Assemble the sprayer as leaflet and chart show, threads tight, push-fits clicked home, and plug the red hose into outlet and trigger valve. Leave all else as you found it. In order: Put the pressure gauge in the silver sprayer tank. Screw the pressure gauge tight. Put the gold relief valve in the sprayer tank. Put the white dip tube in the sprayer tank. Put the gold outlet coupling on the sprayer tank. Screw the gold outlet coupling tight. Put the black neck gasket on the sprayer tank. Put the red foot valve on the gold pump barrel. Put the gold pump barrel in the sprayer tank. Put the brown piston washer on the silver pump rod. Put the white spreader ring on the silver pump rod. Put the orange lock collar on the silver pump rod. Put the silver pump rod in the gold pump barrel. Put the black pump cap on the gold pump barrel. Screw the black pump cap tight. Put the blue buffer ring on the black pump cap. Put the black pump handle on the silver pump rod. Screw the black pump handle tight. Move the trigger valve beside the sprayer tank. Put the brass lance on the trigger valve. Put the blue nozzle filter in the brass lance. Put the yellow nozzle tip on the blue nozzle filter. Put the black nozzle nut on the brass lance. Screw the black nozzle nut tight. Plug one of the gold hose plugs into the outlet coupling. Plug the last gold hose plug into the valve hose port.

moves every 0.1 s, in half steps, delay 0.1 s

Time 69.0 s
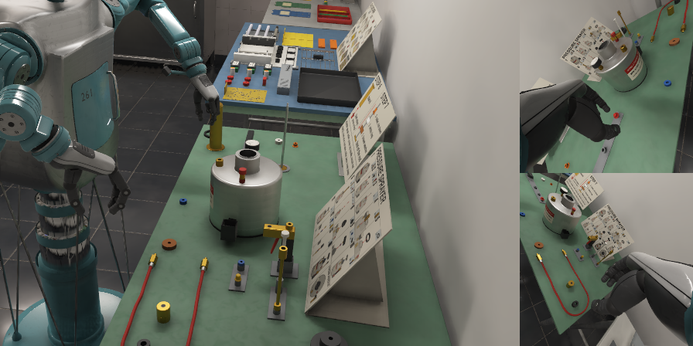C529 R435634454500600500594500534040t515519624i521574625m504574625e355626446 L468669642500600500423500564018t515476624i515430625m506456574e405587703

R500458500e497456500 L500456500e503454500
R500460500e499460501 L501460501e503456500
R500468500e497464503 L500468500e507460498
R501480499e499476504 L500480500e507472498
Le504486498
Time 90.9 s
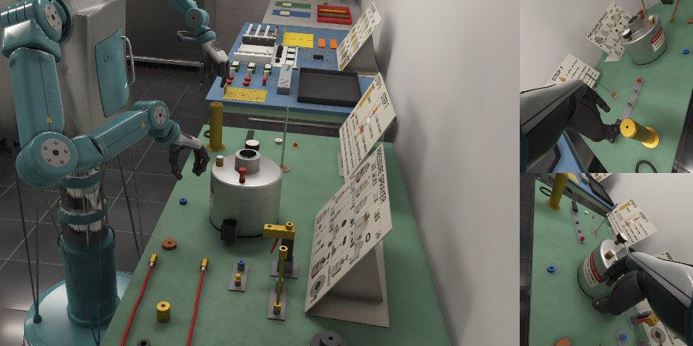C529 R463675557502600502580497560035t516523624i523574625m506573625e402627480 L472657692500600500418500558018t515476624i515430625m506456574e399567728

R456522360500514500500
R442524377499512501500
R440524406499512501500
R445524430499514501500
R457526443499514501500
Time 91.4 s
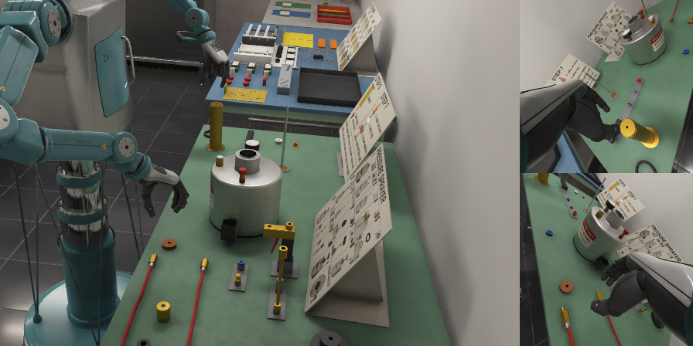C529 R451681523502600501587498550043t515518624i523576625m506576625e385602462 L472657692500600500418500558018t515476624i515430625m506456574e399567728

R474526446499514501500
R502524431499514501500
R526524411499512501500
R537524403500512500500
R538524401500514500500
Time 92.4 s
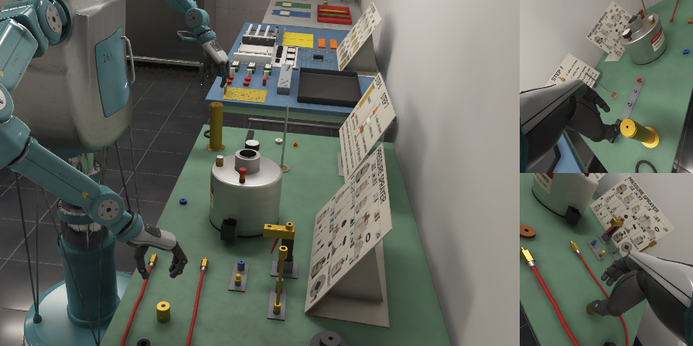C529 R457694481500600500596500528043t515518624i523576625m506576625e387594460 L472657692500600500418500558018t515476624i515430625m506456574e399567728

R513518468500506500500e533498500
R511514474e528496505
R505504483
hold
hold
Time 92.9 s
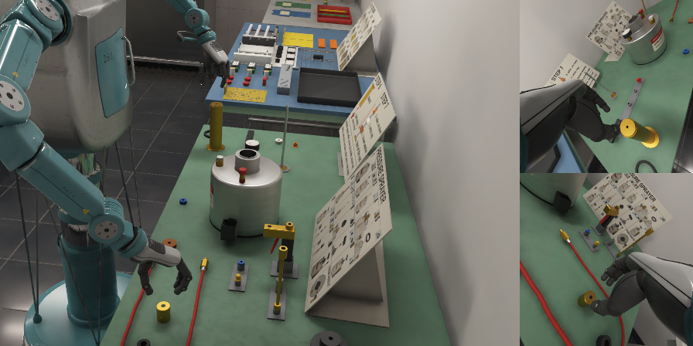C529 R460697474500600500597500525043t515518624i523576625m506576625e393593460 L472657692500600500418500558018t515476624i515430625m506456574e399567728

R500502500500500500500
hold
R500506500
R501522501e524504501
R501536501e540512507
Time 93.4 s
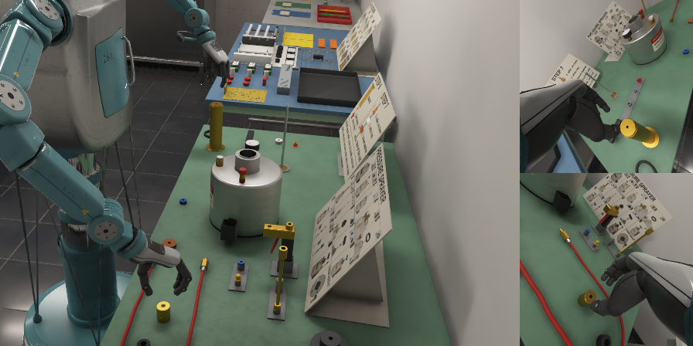C529 R460698473500600500597500525043t515518624i523576625m506576625e394593460 L472657692500600500418500558018t515476624i515430625m506456574e399567728

R504538501e534518510
R500536500e526522511
R499532499e519520509
R500526500500498500500e516518509
R500516500
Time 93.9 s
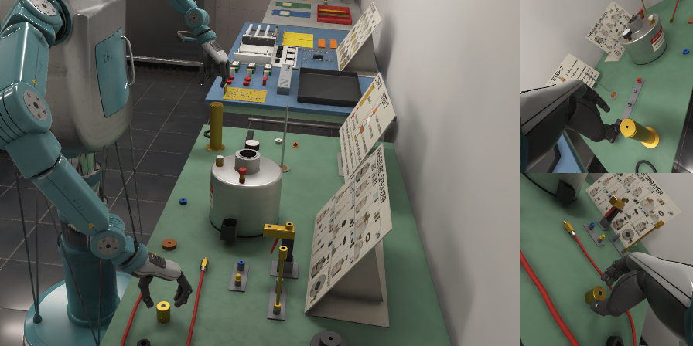C529 R460707474500600500597500525043t515518624i524576625m506576625e402598463 L472657692500600500418500558018t515476624i515430625m506456574e399567728

hold
hold
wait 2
Rt500501500m500499500
Rt500506500i500496500m500495500
hold
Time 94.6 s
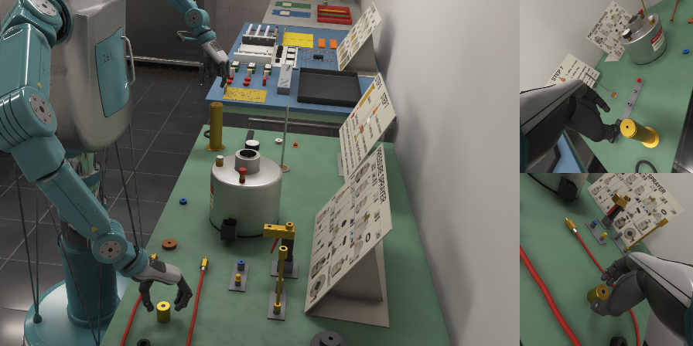C529 R460709474500600500597500526043t515518624i523576625m506575625e403599463 L472657692500600500418500558018t515476624i515430625m506456574e399567728

Ri500496500m500495500
Rt500504500i500496500m500495500
Rt500504500i500496500m500495500
Rt500501500i500496500m500495500
Rt499498500i500496500m500495500
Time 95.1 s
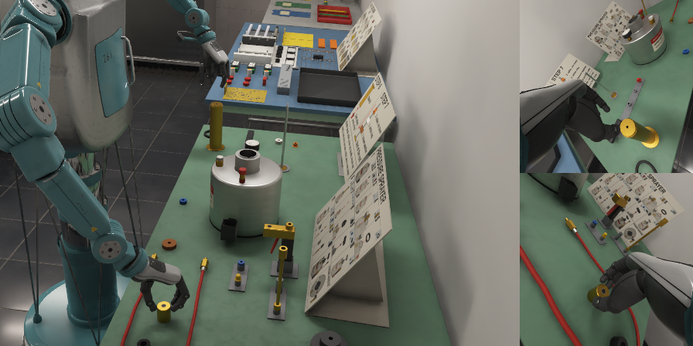C529 R460709474500600500597500526028t516525625i523569625m506567625e403599463 L472657692500600500418500558018t515476624i515430625m506456574e399567728

Ri500496501m501500500
Ri500496501
Ri500495500
Ri500493500
Rt500502500i500498500m500499500
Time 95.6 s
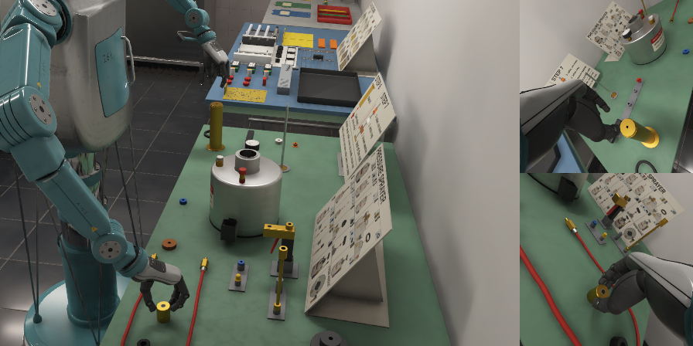C529 R460709474500600500597500526027t515523625i524564626m507566626e403599463 L472657692500600500418500558018t515476624i515430625m506456574e399567728

Rt501508499i500496499m499496499
Rt501512498i499496498m499495498
Rt501510498
Rt501511498i499493498m500495499
Rt501512498i499492498m500495499
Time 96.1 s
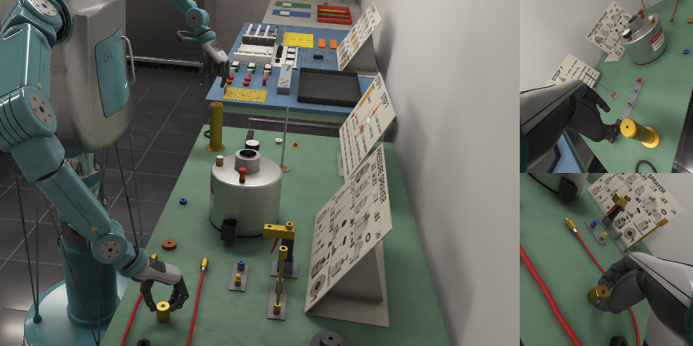C529 R460709474500600500597500526023t515525625i524562626m506564625e403599463 L472657692500600500418500558018t515476624i515430625m506456574e399567728

hold
Rt501512497
R500488500
R500470500
R501468499
R501482501
Rt501514497m500494498
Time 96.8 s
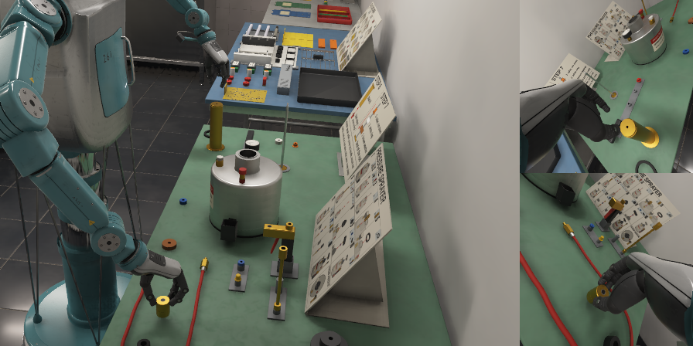C529 R460704473500600500597500526023t515525624i524562626m506564625e400596462 L472657692500600500418500558018t515476624i515430625m506456574e399567728

Rt501516496i498491497
Rt501517496i498490497m500493497
R500472500
R500430503t502517496
R502420513500492500500
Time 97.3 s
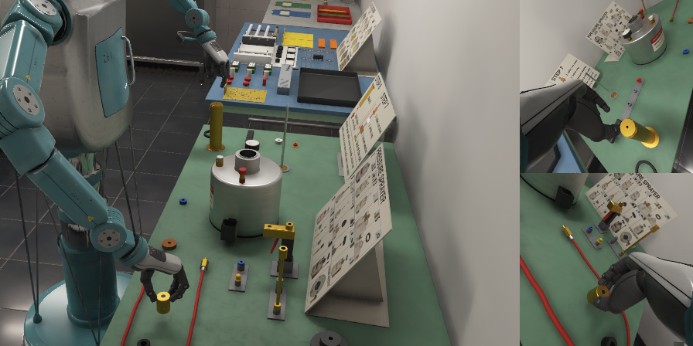C529 R460700474500600500597500526023t514525625i524562626m507564625e399594461 L472657692500600500418500558018t515476624i515430625m506456574e399567728

R504444528500482500500
R507464537501474501500e486490498
R508468544501468501500
R514466570503452500500
R518468591501438499500
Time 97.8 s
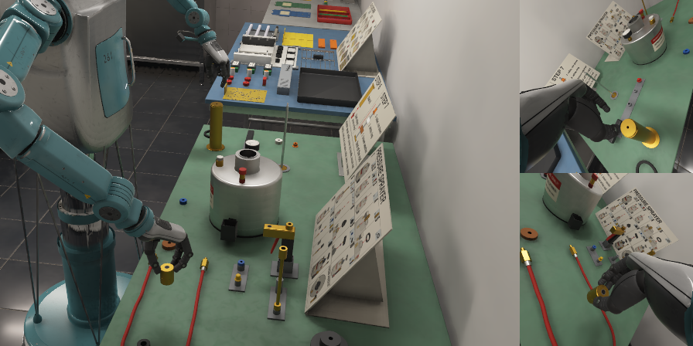C529 R462687482500600500589500545022t514525625i524562626m507564625e392588459 L472657692500600500418500558018t515476624i515430625m506456574e399567728

R521470597501434499500
R521470597500432500500
R520470596500432500500
R521470594500434500500
R521470597500434500500e573518525
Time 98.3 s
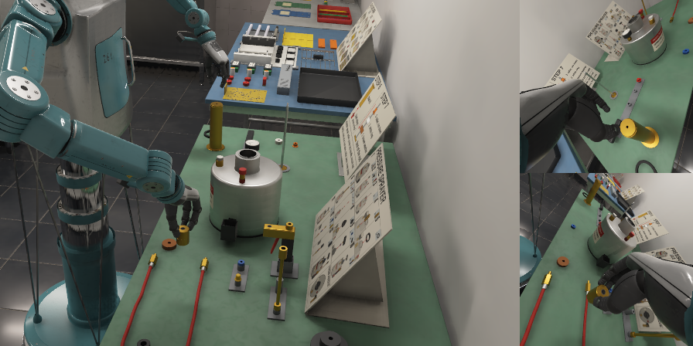C529 R467679508500600500546500589022t514525625i524562626m507564625e401592461 L472657692500600500418500558018t515476624i515430625m506456574e399567728

R521470597500434500500e580516531
R520470596501434501500e583516540
R520470596501434501500e588516550
R523470596501434499500e591512561
R521470597500434500500
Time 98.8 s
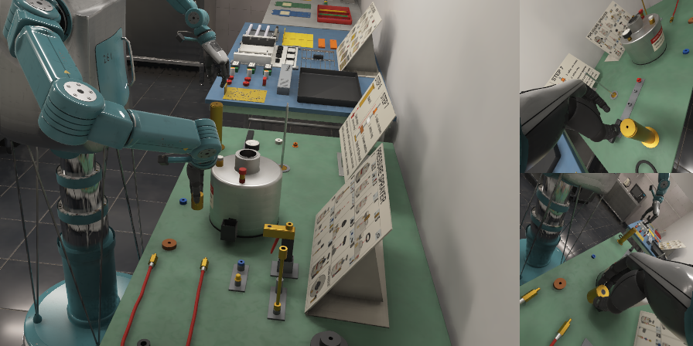C529 R472671534500600501486499599022t514525625i524562626m507564625e423597471 L472657692500600500418500558018t515476624i515430625m506456574e399567728

R520468596500434500500
R520470596500434500500
R520470596500432500500
R521470597500432500500e579490618
R521470597500434500500e569484628
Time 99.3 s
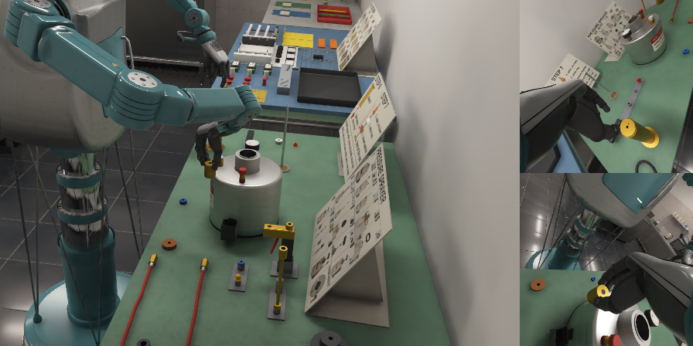C529 R478663560499600501430499572022t514525625i524562626m507564625e446599494 L472657692500600500418500558018t515476624i515430625m506456574e399567728

R519472594500436500500e554484636
R518484586500442500500e534490636
R514496570500452500500e521486621
R507500539500474497500
R503498511500492497500
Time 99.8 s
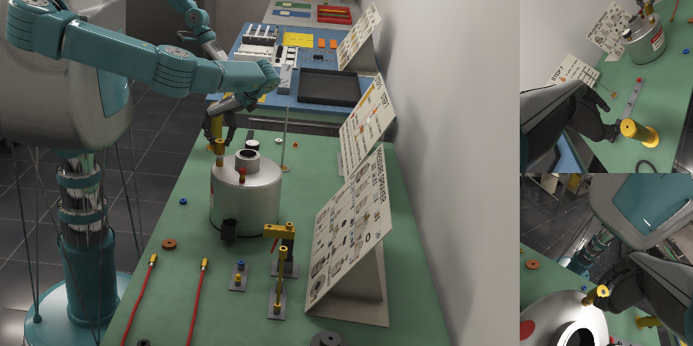C529 R482659582498600501404498528022t514525625i524562626m507564625e458595529 L472657692500600500418500558018t515476624i515430625m506456574e399567728

R501500499
R500500500
hold
Re497512500
Re492530500
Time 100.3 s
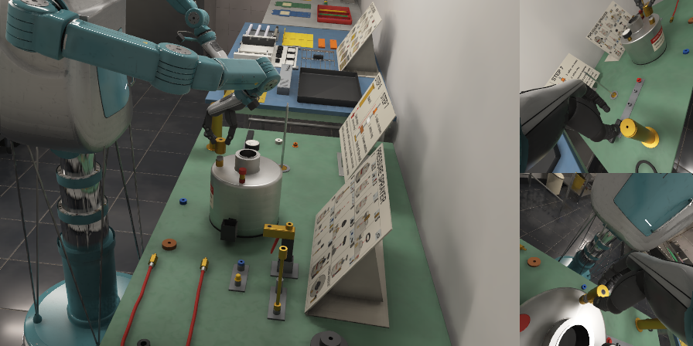C529 R482659582499600501404499526022t514525625i524562626m507564625e459594532 L472657692500600500418500558018t515476624i515430625m506456574e399567728

Rt503517496e489536503
Re489536506
Re489534509
Re488532510
Re489528512
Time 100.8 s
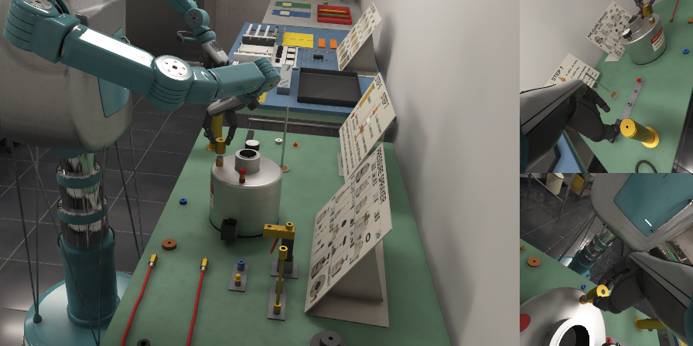C529 R482659582499600501404499527023t515525625i524562626m507563625e456603533 L472657692500600500418500558018t515476624i515430625m506456574e399567728

hold
hold
hold
R500510497
R500520497
R500516497
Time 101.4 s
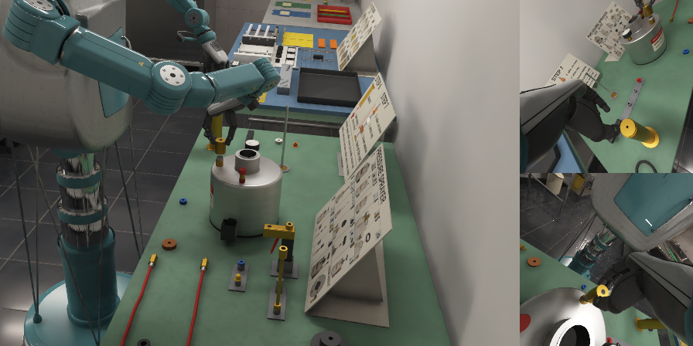C529 R482659582499600501404499527023t515525625i524562626m507563625e454607534 L472657692500600500418500558018t515476624i515430625m506456574e399567728

hold
hold
R500506500497500503500e505490510
R500512500496500507500e506486520
R501516501e503492517
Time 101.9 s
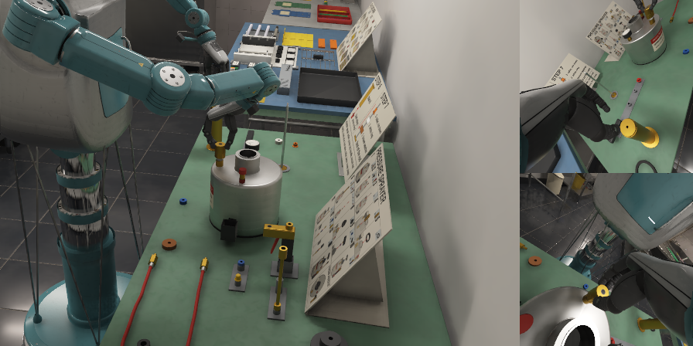C529 R482662581498600500404498527023t515525625i524562626m507563625e454607535 L472657692500600500418500558018t515476624i515430625m506456574e399567728

R501516501e502498507
hold
hold
hold
R500502500499548499500
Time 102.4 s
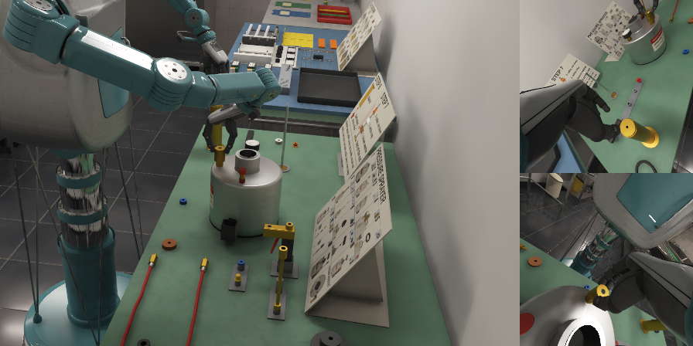C529 R482665582496600499404496527022t515526625i524562626m507564625e455606537 L472657692500600500418500558018t515476624i515430625m506456574e399567728

R501504501499596499500
R501504499501618499500
R503502500503620500500e448546383
R503504500501620501500
R503504500501620501500
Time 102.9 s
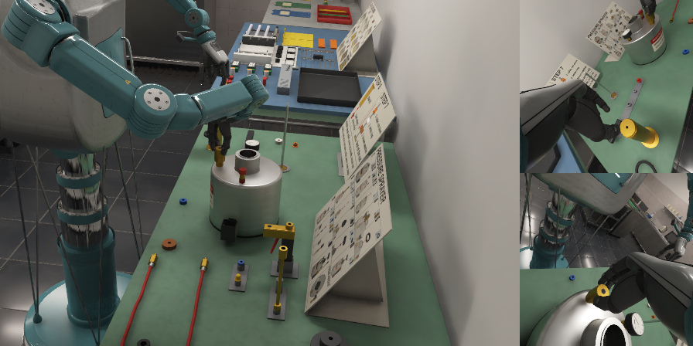C529 R482665582498600501450498586022t515526625i524562626m507564625e447615515 L472657692500600500418500558018t515476624i515430625m506456574e399567728

R503504500503616500500e431544436
R501504499501614499500e431554465
R501504499501614499500
R503504500501614499500
R503504500501616499500
